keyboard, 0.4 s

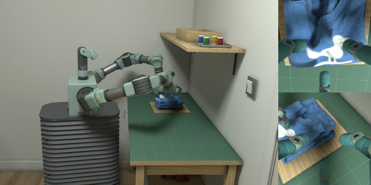R 250 514 1796, 38 58 73, 64 41 -65, 51, tips 0 -34 147, 29 17 147, -29 17 146. L 185 549 1934, 21 98 2, 57 -10 -82, 62, tips 0 39 147, 34 -19 146, -34 -19 147. Base. Camera 672, 1 28 96, 100 -3 0

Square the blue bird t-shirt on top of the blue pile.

L> a15 r6 q1 l8
